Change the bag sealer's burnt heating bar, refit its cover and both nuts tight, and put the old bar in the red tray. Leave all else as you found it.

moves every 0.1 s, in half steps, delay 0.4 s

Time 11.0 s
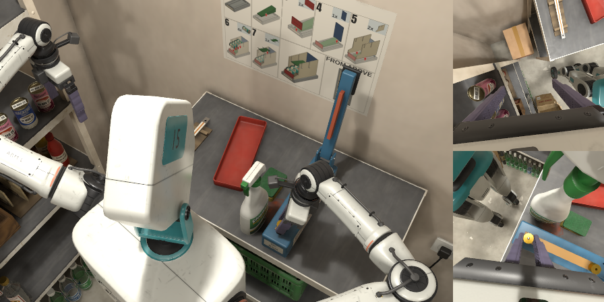C553 R524786410475597504518501598026e575718339 L375745486500600500573500432128e348686416

R500502500502546499500
R501502502502596499500
R501500502502616499500
R501500502500616500500e515480450
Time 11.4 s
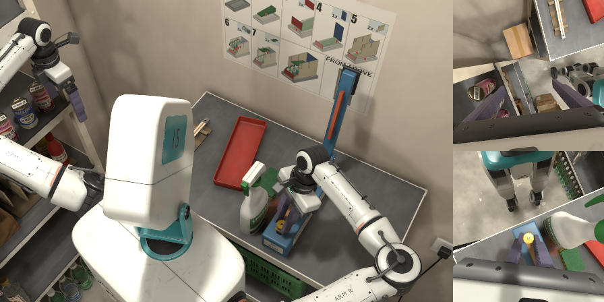C553 R524786409477597489458501591026e572720349 L375745486500600500573500432128e348686416

R501500502500612500500
R501498502500610500500
R500500500501606502500
R500500500500604503500
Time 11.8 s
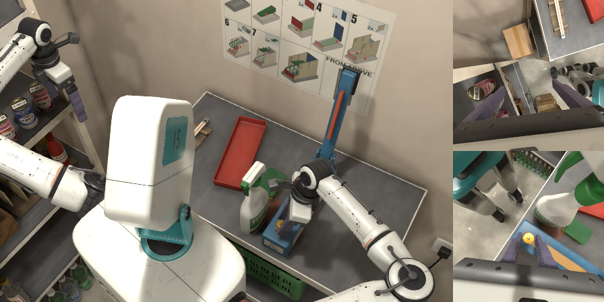C553 R524787409477597506525500597036e575720341 L376745486500600500573500432128e348686416

R500500500498604501500e491476521
R500500500498604501500
R501500502500588500483
R500500500500552500500
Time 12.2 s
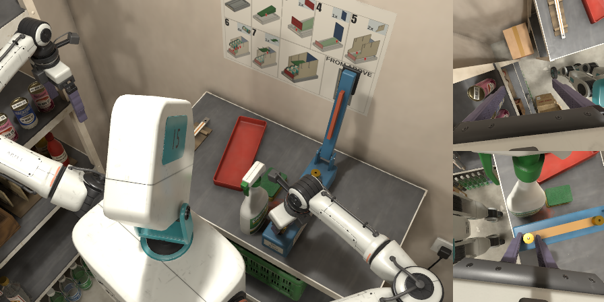C553 R524786410490597523592500539036e576715335 L375745486500600500573500432128e348686416

R500500500500506500500
R502500499500450500500
R500500500500412503500e514510461
R500500500498400501500
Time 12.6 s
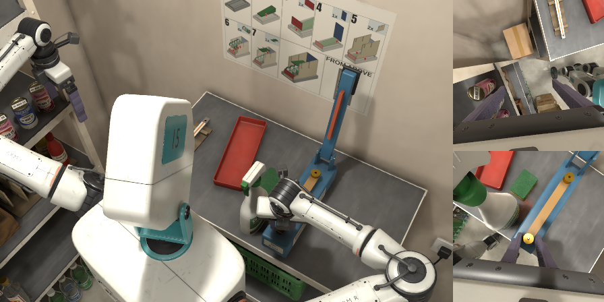C553 R524786410505597525598500482036e574711340 L375745486500600500573500432128e348686416

R499500498500398500500
R500500500500396500490
R502500499500394500500
R502500499500390500500e496516522
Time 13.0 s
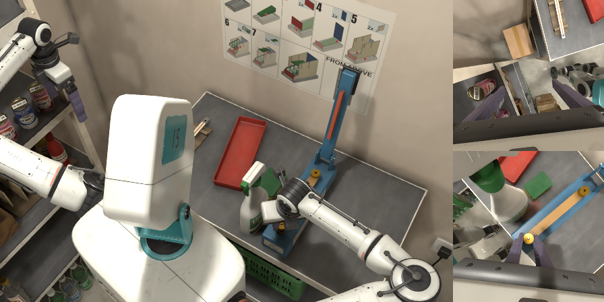C553 R524786410492597523594500533026e576713336 L375745486500600500573500432128e348686416

R502500499500386500500
R502500499502382499500
R502500499502382499500e479508557
R502500499500406500510
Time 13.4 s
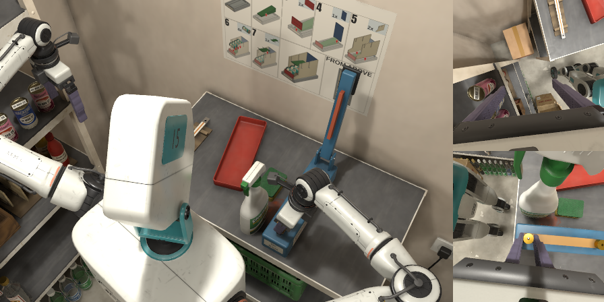C553 R524786410477597510541500591026e576718337 L375745486500600500573500432128e348686416

R502500499500450500500
R503500500502510499500
R501500502502570499500e516494461
R501500502502606499500
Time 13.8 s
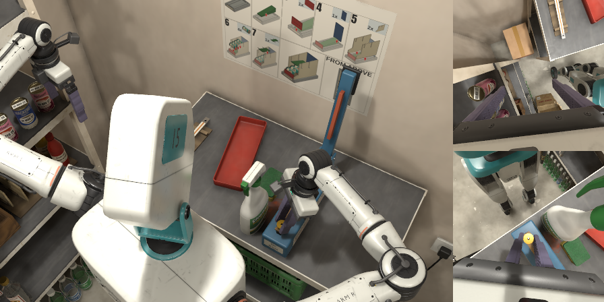C553 R524786409477597490461501592026e572720349 L375745486500600500573500432128e348686416

R500500500500618500500e520484442
R498500501501616502500
R498500501500612500500
R500500500498608501500e503478480
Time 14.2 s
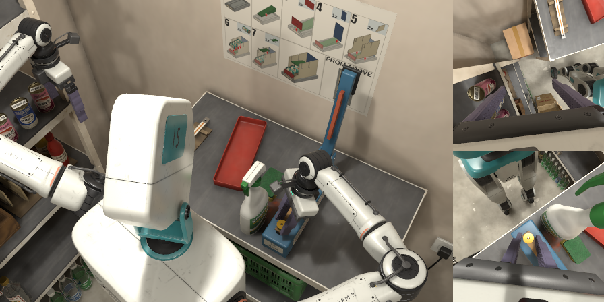C553 R524786410476597500500500600036e574719342 L376745486500600500573500432128e348686416

R500500500500604503500
R501498502500602500500
R501500502498604501500
R501500502498602501483e487474534
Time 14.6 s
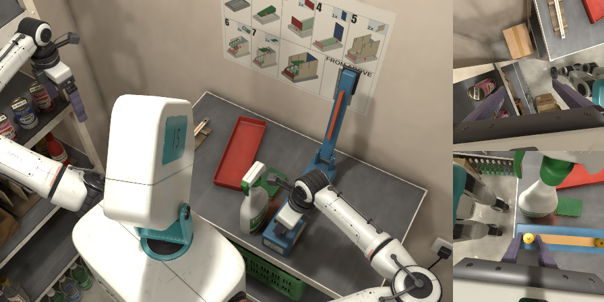C553 R524786410484597519575499566036e576715335 L375745486500600500573500432128e348686416

R502500499500576500500
R500500500500538500500
R499500498501512502500
hold
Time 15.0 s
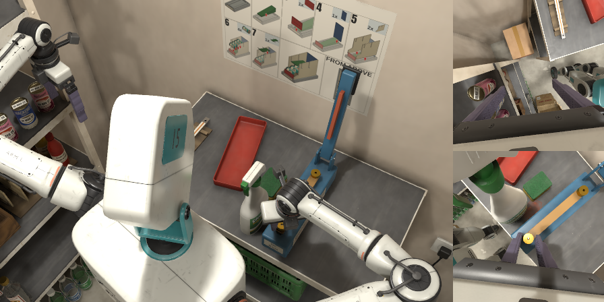C553 R524786410502597525600500494036e574711339 L375745486500600500573500432128e348686416

hold
hold
hold
R500500500498458501490
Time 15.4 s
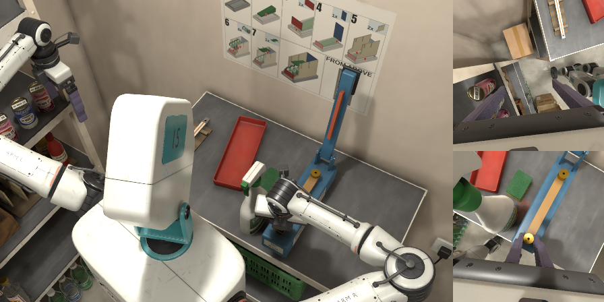C553 R524786410506597525597500477027e573709341 L375745486500600500573500432128e348686416

R499500498498414501500
R499500498500400500500
R499500498502398499500
R499500498502396499500e503514493
R502500499502394499500
R502500499502392499500
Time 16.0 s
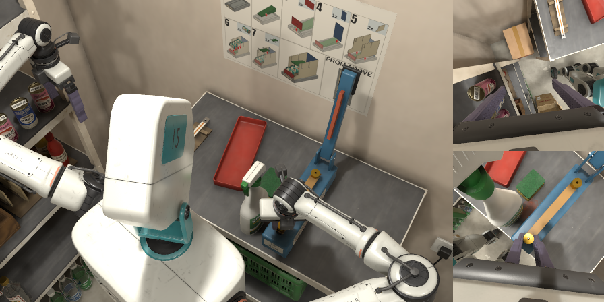C553 R524786410497597525600501509027e575712337 L375745486500600500573500432128e348686416

R502500499502388499500
R502500499500384497500e487510547
R502500499500382497500
R502500499502394499510
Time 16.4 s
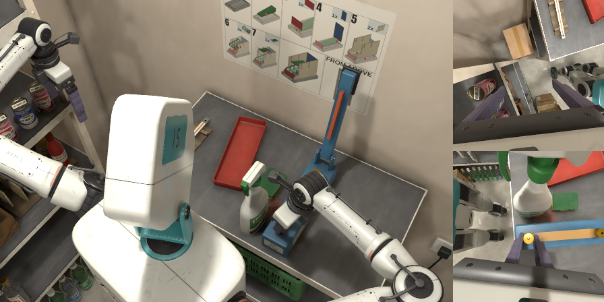C553 R524786410479597514556500583026e576717336 L375745486500600500573500432128e348686416

R502500499500436500500
R500500500500490500500e498494504
R498500501502552499500e512490472
R500500500502598499500
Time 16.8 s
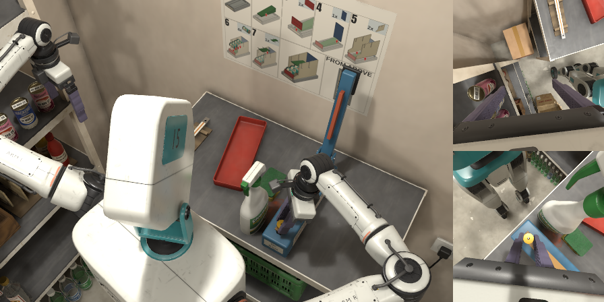C553 R524786409476597493473500596026e572720348 L375745486500600500573500432128e348686416

R501500502501616502500e521490440
R501500502501618502500
R498500501500612500500
R498500501500608500500e502476479
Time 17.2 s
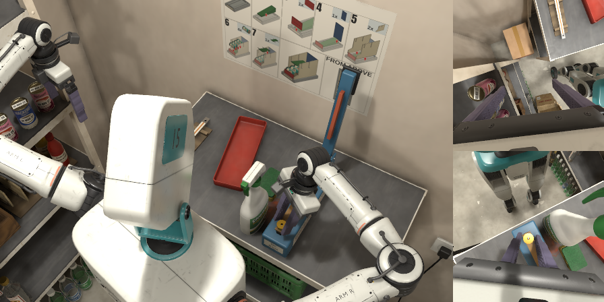C553 R524786409476597495482500598036e574719343 L375745486500600500573500432128e348686416

R501500502498606501500
R503500500498604501500
R500500500500604500500
R500500500500604500500e486476535
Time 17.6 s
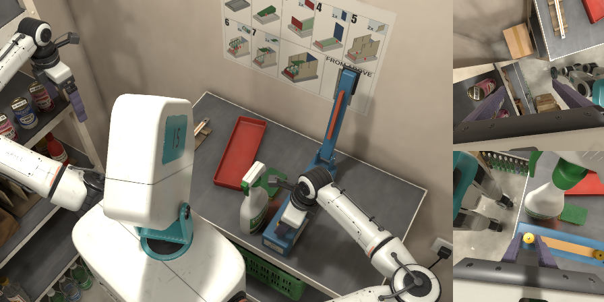C553 R524786410481597516564499577036e576715335 L375745486500600500573500432128e348686416

R500500500500586503483
R500500500500548503500
R500500500500498500500
R500500500500446500500
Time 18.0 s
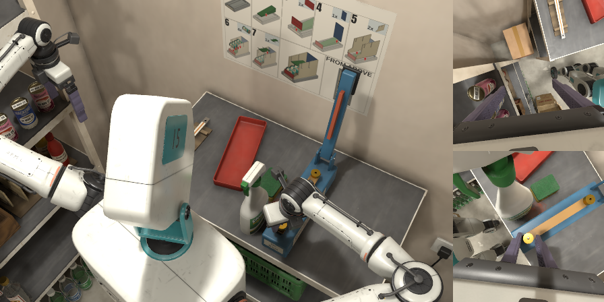C553 R524786410498597525600499509036e574710339 L375745486500600500573500432128e348686416

R499500498500410500500e513514463
R499500498500398500500
R499500498500398500500
R499500498500396500490
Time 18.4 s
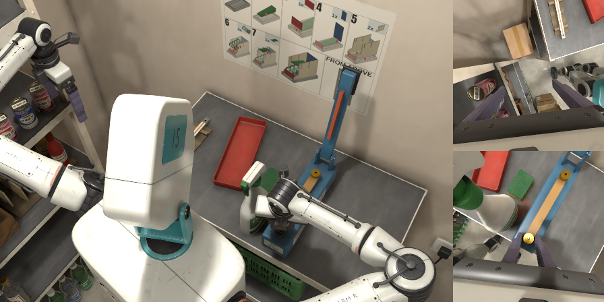C553 R524786410503597525599500489027e574711339 L375745486500600500573500432128e348686416

R500500500500394500500e499516513
R500500500502390499500
R502500499502386499500
R502500499502382499500e485514550
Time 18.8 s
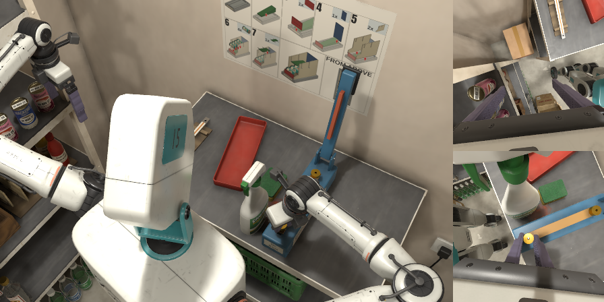C553 R524786410485597520580500560027e576715335 L375745486500600500573500432128e348686416

R502500499502382499510
R502500499502410499500
R502500499502454499500
R500500500502516499500e503490490
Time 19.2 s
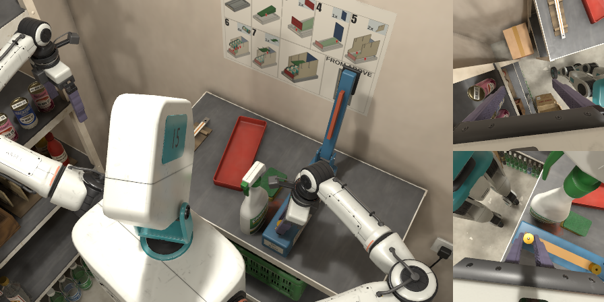C553 R524786410475597504519501598027e575718340 L375745486500600500573500432128e348686416

R500500500502576499500
R500500500500608500500
R501500502501618502500e518486446
R500500503500616500500
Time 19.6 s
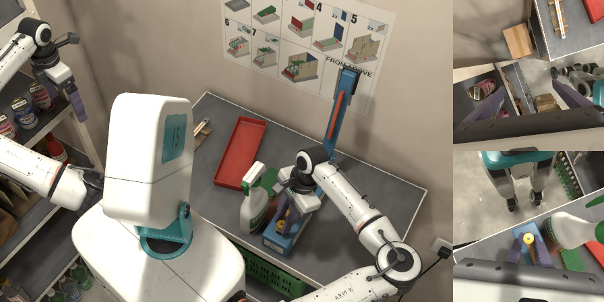C553 R524786409478597489457501590036e572719348 L375745486500600500573500432128e348686416

R500498503500610500500
R500500500500608500500
R500500500501606502500e496474495
R500500500500602503500
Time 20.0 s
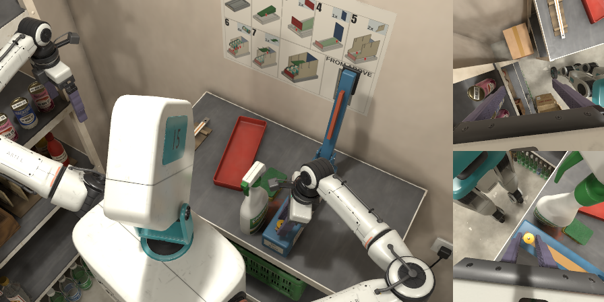C553 R524786409476597506525500597037e575717339 L376745486500600500573500432128e348686416

R501500502498602501500
R501500502500600500482
R500500500500572500500
R502500499500532500500
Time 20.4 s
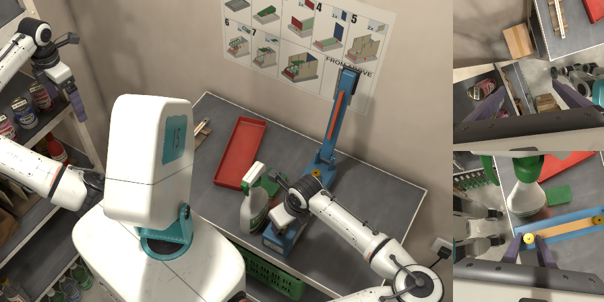C553 R524786410491597523592499539037e576711335 L375745486500600500573500432128e348686416

R500500500498478501500e505496487
R499500498498428501500
R499500498500402500500
R499500498500398500500
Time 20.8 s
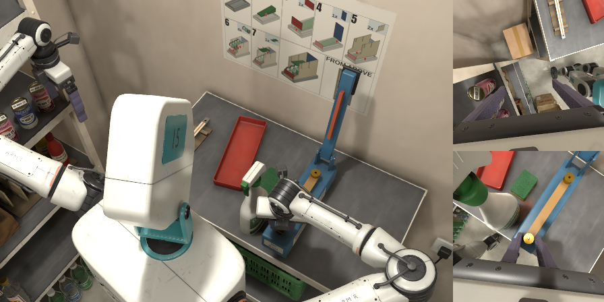C553 R524786410506597525598499480027e573709341 L375745486500600500573500432128e348686416

R499500498500398500500
R499500498500394500500e501516504
R500500497500392500500
R500500497500388500500
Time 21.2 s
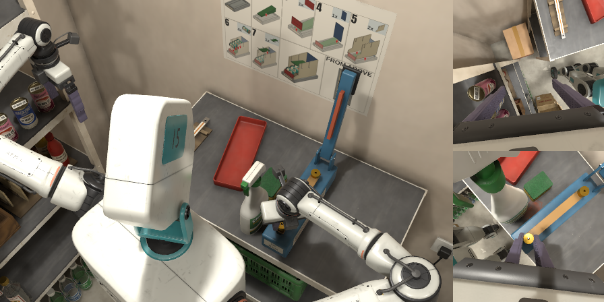C553 R524786410492597524594500533027e576712335 L375745486500600500573500432128e348686416

R502500499500384500500
R502500499502382499500e482512554
R502500499502390499510
R502500499502428499509
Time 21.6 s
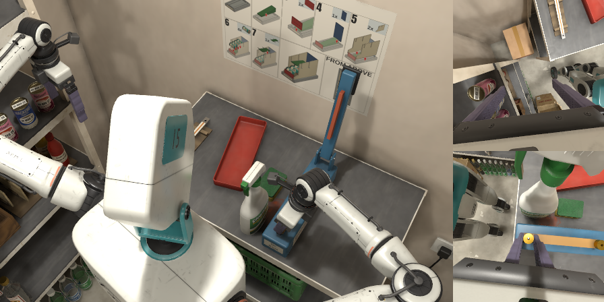C553 R524786410477597510541500591027e575717338 L375745486500600500573500432128e348686416

R502500499502468499500
hold
hold
hold
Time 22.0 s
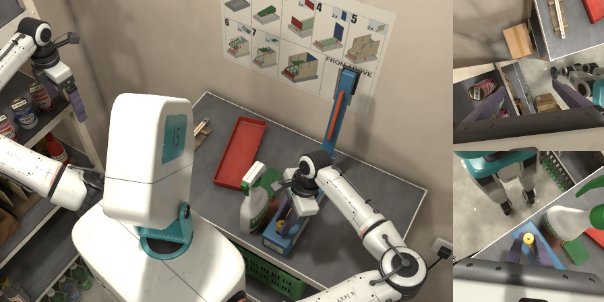C553 R524786409477597490461500592027e572719349 L375745486500600500573500432128e348686416

hold
hold
hold
R498500501500550500500e510490476
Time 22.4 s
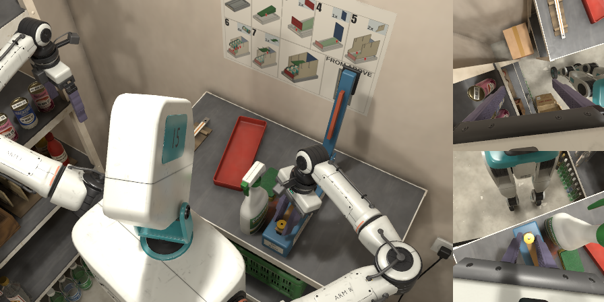C553 R524786409478597488454500589036e571719349 L375745486500600500573500432128e348686416

R500500503500600500500
R501498502500616500500
R500500500500616500500e515484450
R498500501500614500500
R500500503501610502500e505478472
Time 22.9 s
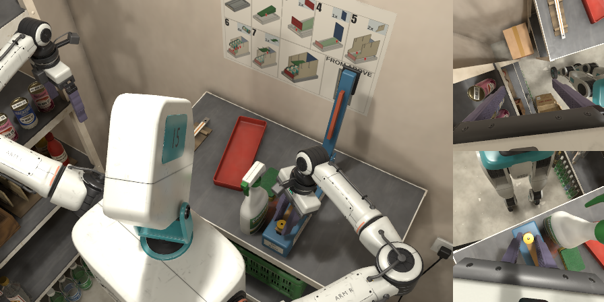C553 R524786409477597492468500595036e572719347 L375745486500600500573500432128e348686416

R501500502501606502500
R502500499498604501500
R500500500498604501500e492470516
R500500500498602501500
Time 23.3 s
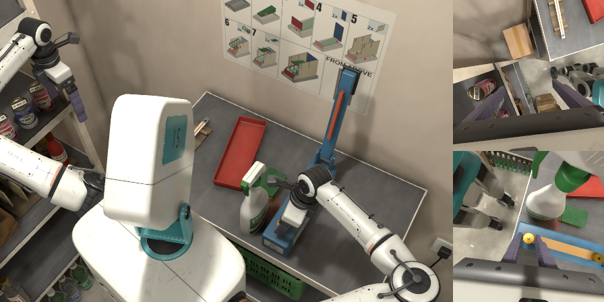C553 R524786410479597513552499585036e576715336 L375745486500600500573500432128e348686416

R500500500500590500483
R500500500500556500500
R500500500501512502500
R498500501500456503500
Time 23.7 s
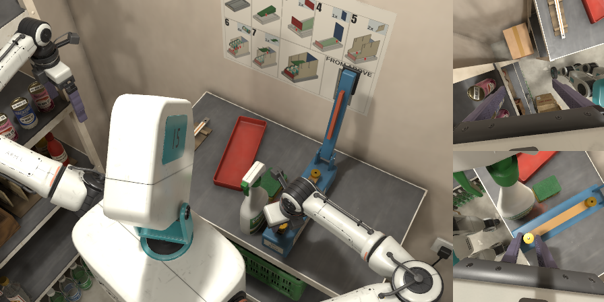C553 R524786410495597525597500522036e575710336 L375745486500600500573500432128e348686416

R498500501498414501500
R498500501500400500500e512516469
R500500500500398500490
R500500500500396500500
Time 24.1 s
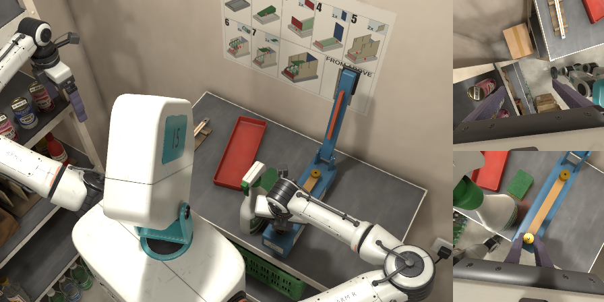C553 R524786410505597525598500481027e573708341 L375745486500600500573500432128e348686416

R500498500500394500500e505540506
R500500500500390500500
R500500500502386499500
R500500500502384499500
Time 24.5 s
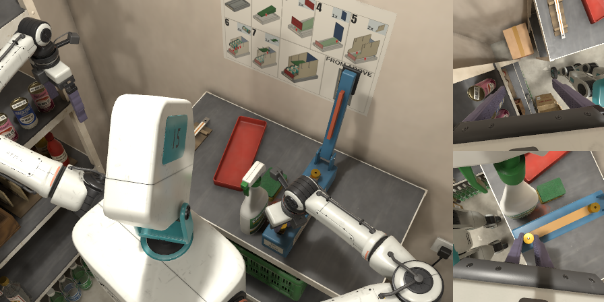C553 R524786410488597521587500549027e576712335 L375745486500600500573500432128e348686416

R500500500502382499500
R500500500501402502510
R500500500501446502500
R500500500502502499500e500490497
